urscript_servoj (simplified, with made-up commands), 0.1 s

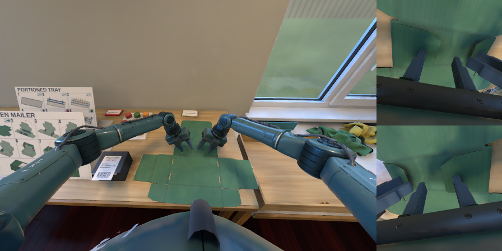R joints 67 18 -87 59 94 -61 34, 553 -42 33, 0 41 -91, 1 -91 -41, 48. L joints 65 21 -83 62 91 -61 36, 552 52 32, 1 -42 -91, 1 -91 42, 48. Torso joints 439. Base. Camera 110 7 575, 75 6 -66, 8 -100 0
right: servoj([1.1770, 0.3224, -1.5109, 1.0326, 1.6425, -1.0621, 0.5871])
right: rq_move(144)
left: servoj([1.1373, 0.3582, -1.4482, 1.0750, 1.5821, -1.0693, 0.6199])
left: rq_move(144)
set_torso([0.439])
set_base([0.000, 0.000, 0.0000])

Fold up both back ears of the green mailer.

right: servoj([1.1713, 0.3090, -1.5080, 1.0009, 1.6483, -1.0635, 0.5657])
right: rq_move(143)
left: servoj([1.1209, 0.3403, -1.4423, 1.0408, 1.5976, -1.0623, 0.5906])
set_torso([0.438])
set_base([0.000, 0.000, 0.0003])
